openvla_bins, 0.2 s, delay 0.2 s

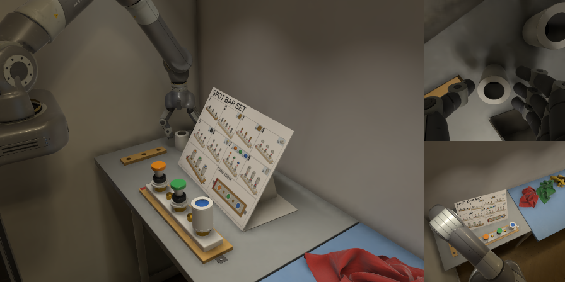R -114 -30 1410, 2 90 44, 100 -2 0, 65, tips 0 -45 176, 30 43 178, 0 43 178, -30 43 178. Camera 664, -2 -90 -45

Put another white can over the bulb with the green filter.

128 128 128 128 128 128 69 128 134 128 128 122 128 128 122 128 128 122 128
